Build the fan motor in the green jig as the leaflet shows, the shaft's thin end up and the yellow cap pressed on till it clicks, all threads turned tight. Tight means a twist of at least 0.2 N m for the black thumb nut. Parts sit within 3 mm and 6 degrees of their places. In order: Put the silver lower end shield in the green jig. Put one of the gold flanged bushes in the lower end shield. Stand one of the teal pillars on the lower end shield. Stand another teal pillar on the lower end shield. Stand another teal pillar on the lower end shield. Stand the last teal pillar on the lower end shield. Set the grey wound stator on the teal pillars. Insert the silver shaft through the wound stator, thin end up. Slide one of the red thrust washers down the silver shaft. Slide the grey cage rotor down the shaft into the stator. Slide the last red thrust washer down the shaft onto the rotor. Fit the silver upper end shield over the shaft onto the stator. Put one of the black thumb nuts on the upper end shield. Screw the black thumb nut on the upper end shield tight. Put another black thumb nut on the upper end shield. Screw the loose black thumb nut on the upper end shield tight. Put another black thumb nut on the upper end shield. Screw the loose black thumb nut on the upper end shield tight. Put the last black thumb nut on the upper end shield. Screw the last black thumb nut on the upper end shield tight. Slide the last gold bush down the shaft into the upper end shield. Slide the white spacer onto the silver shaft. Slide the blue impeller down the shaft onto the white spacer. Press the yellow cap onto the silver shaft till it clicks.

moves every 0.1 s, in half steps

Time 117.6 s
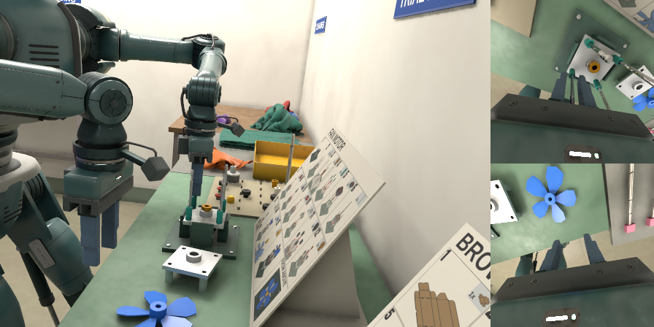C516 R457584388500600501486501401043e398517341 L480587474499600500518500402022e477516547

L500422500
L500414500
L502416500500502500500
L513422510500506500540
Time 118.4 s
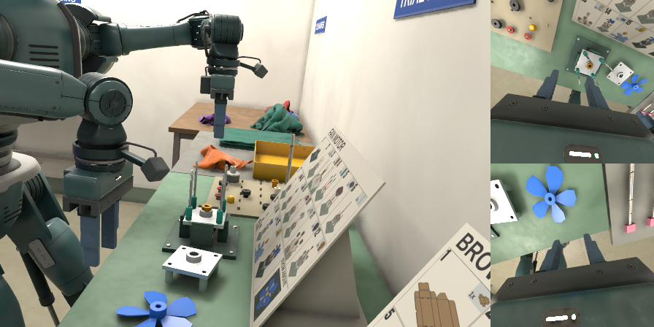C516 R457584388500600501486501401043e398518341 L490557482501600499508499400051e472502556

L577460574503518494540
L575474571501516496540
L566484564501514496533
L551496549501512496500e489498518
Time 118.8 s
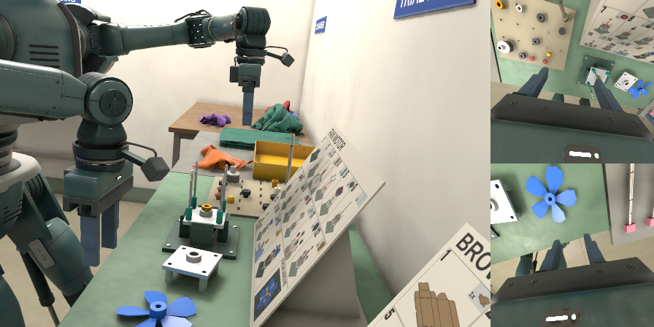C516 R457584388500600501486501401043e398518341 L507550499505600500495500400092e469502564

L531508532501508496500
L516510515500504498500
L507506505
hold
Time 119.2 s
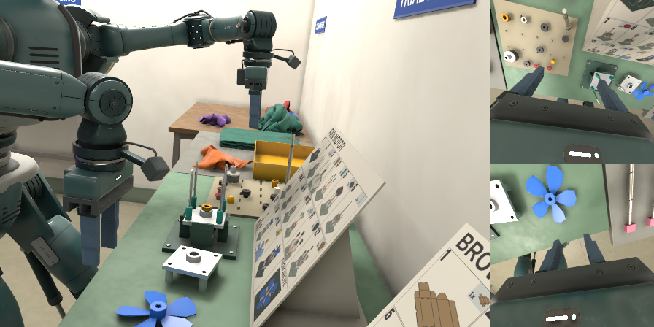C516 R457584388500600501486501401043e398518341 L510552502506600499492500400102e468502566

hold
hold
B504502500
B515507500
B529514500
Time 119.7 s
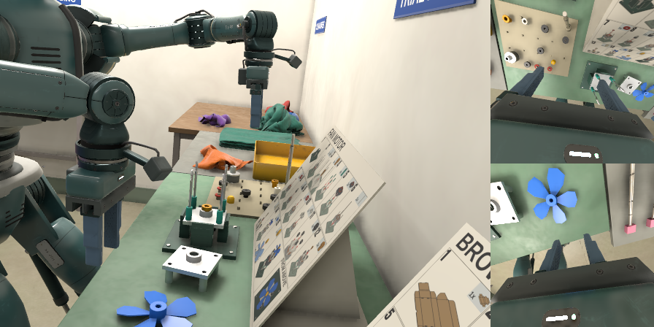C516 R459584389501600501486501401043e401518342 L512551502506600500492500400102e470502567

B540519500
B544521501
B540519501
B529514500
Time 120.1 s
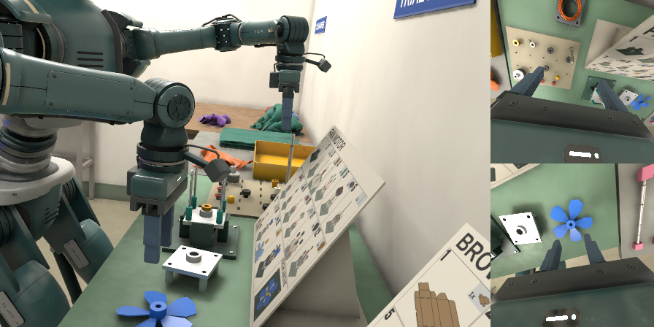C516 R478584395500600501486501401043e419518347 L531552508506600499492500400102e488502572

L496498499 B513507500
hold
hold
hold
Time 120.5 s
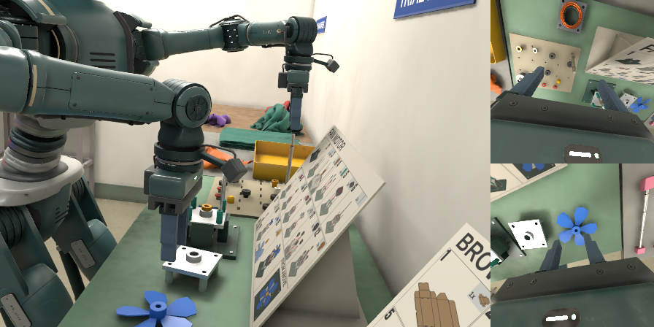C516 R481584396500600501486501401043e423518349 L534551509506600500492500400102e492502574

hold
hold
hold
hold
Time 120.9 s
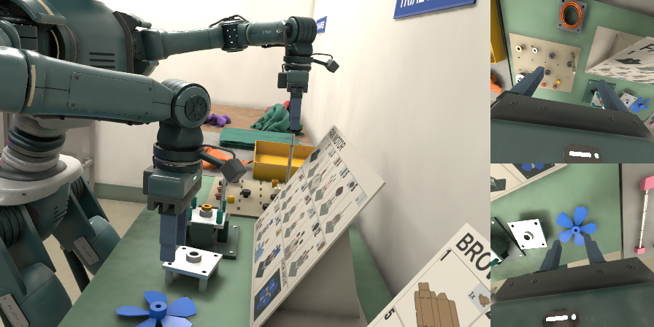C516 R481584396500600501486501401043e423518349 L534552509506600500492500400102e492502574

hold
L512498502
L528500505
L549516508
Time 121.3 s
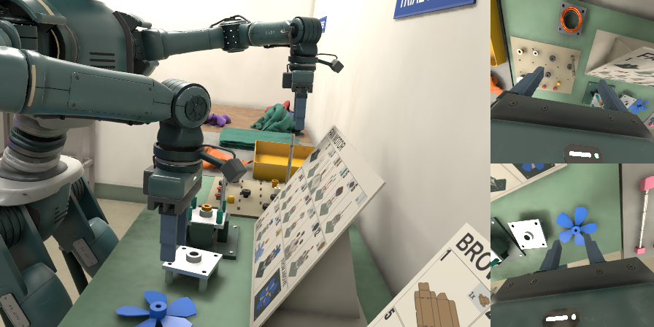C516 R481584396500600501486501401043e423518349 L538552510506600499492500400102e492502573

L567536511
L577554511
L579566511
L573576512
